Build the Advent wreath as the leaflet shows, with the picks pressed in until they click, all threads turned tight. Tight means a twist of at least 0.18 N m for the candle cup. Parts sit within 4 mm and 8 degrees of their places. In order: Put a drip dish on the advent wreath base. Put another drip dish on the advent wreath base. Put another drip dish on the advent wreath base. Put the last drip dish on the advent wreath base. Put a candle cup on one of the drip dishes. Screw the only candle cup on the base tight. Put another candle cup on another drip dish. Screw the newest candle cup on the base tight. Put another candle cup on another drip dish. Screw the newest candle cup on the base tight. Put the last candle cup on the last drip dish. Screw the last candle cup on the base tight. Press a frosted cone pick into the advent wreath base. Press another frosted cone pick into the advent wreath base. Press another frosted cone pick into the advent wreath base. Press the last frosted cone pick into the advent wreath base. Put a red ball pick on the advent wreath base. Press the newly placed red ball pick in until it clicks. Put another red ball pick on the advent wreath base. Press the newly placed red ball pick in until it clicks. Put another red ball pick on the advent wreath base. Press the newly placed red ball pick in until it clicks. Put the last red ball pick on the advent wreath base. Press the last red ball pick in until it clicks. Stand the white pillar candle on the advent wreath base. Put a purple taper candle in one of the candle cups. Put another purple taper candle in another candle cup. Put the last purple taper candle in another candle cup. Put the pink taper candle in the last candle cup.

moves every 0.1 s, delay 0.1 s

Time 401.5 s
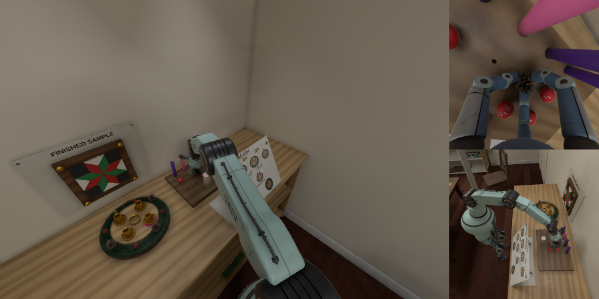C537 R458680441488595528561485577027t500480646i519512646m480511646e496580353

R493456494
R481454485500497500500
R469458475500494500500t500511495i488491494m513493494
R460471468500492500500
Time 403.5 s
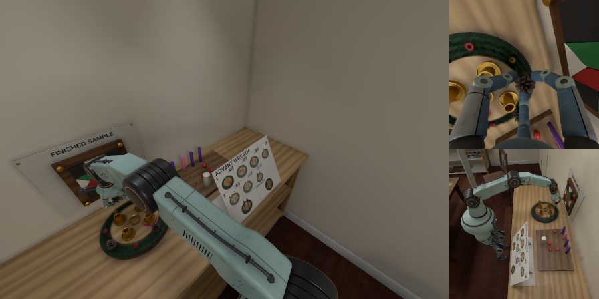C537 R371667372476596518512485598028t500479646i519511646m480511646e457582318

R495519497
R499512500
R500504500500500501500
hold
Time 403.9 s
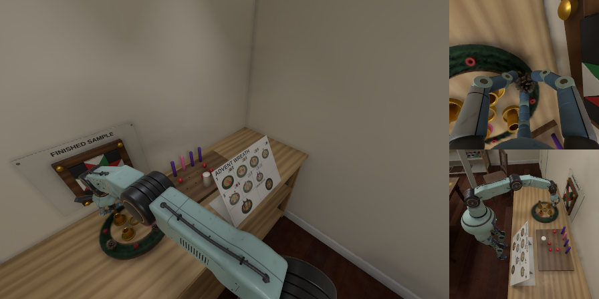C537 R369673370476595517512485598028t500479646i519511646m480512646e455586317

hold
hold
R501500500
R502500499
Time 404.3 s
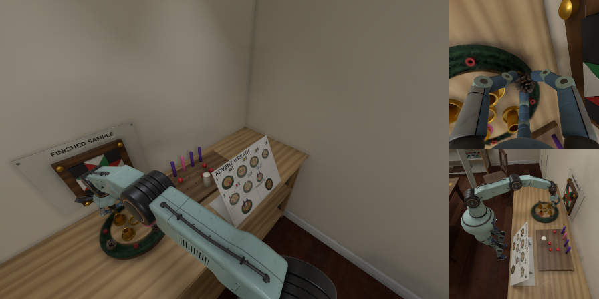C537 R369674370475595517512485598028t500479646i519511646m480512646e455585318

R502501499
R501503500
R500505500
R500505500
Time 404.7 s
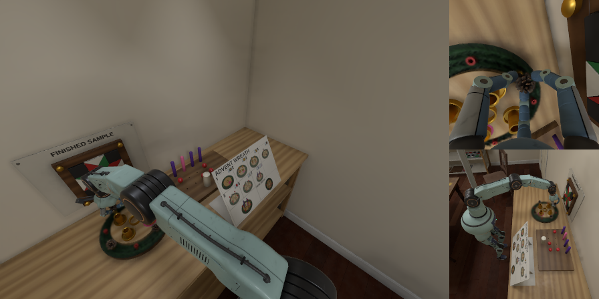C537 R370675370475595517512485598028t500479646i519511646m480512646e456585318

R500503500m514491492
R500502500
R500502500
R500502500
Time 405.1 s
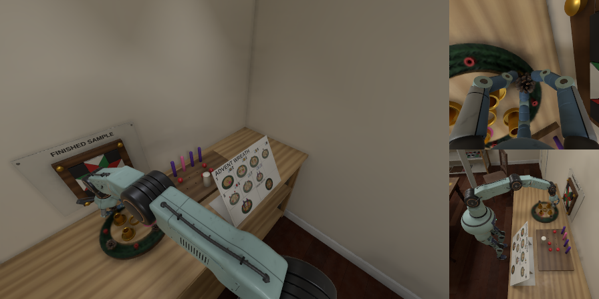C537 R370676370475595517512485598028t500479646i519511646m480511645e455586318

R500502500
R500503500t500515493i484489491m516490492
Rt500516492i482488490m517489491
R500500500
hold
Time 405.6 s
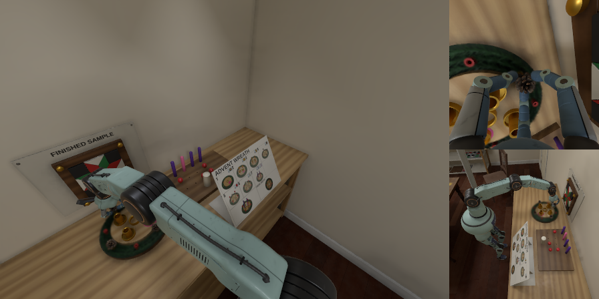C537 R370676370475595517512485598027t500479646i519511646m480511645e455586318

hold
hold
hold
hold
R500498501t500513494i485489492m515491493
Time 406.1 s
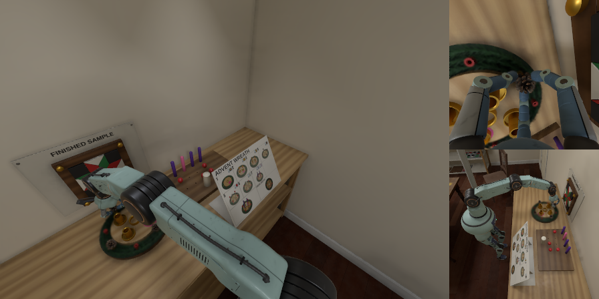C537 R370676370475595517512485598027t500479646i519511646m480511645e455586318

R500496501t500511495i488491494m512493495
R500495500
R500496499
R500498500
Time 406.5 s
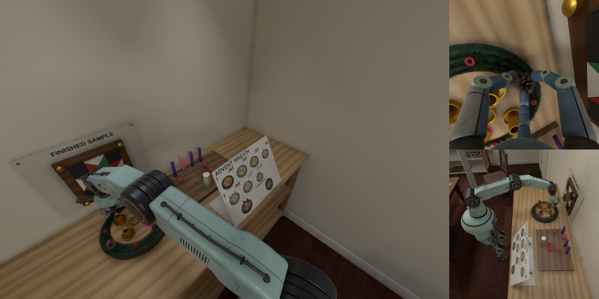C537 R370675370475595517512485598028t500479646i519511646m480511646e456585318

hold
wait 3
R499502500
R498503501
R499503501
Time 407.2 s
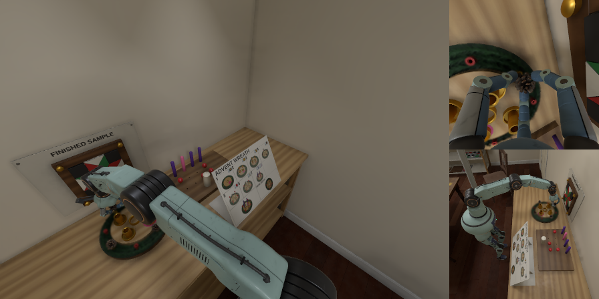C537 R369675370475595517512485598028t500479646i519511646m480511646e455586318

R500503500
hold
R500502500
R500502500
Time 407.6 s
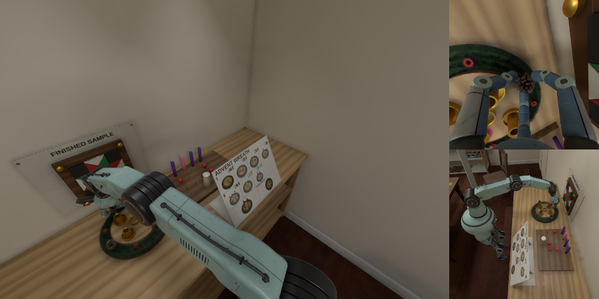C537 R369676370475595517512485598028t500479646i519511646m480511646e455587318

R500502500
R500503500t500513494i486489492m514491493
R500504500t500515494i484488492m516490492
R500500500t500516493i482487490m518489491
Rm517489491
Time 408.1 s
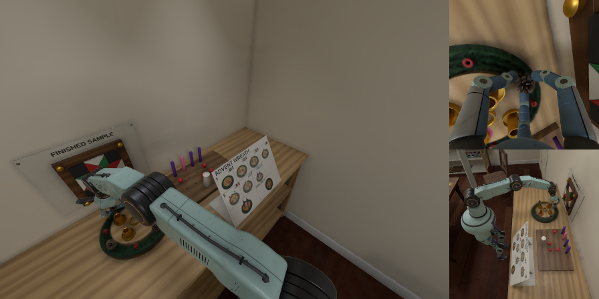C537 R369676370475595517512485598028t500479646i519511646m480511645e455587318

hold
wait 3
R500499500
R500497500
R500496500
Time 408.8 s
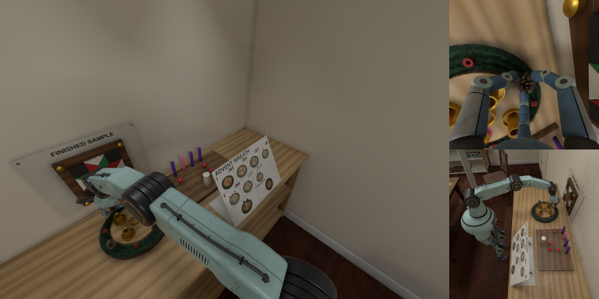C537 R369676370475595517512485598028t500479646i519511646m480511645e455587318

R500497500
R500498500
hold
hold
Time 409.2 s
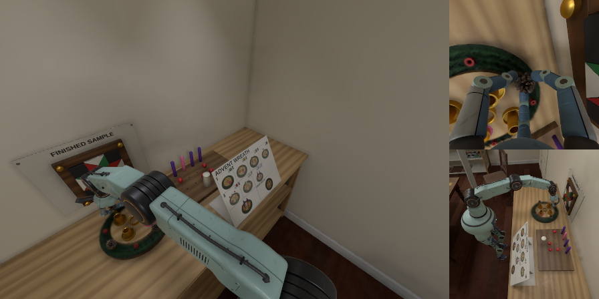C537 R369674370475595517512485598028t500479646i519511646m480511645e455586318

hold
R501500499
R502500497
R502500496
R501501497
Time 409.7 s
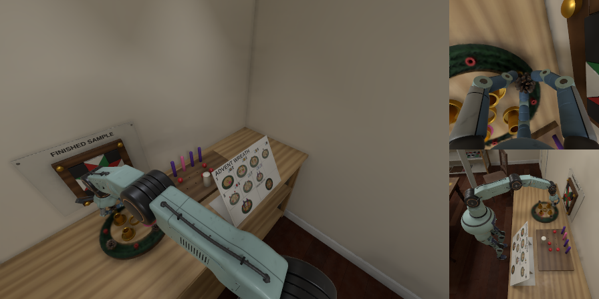C537 R370674369475595517512485598028t500479646i519511646m480511645e456584317

R500503499
R500504500
R500504500
hold
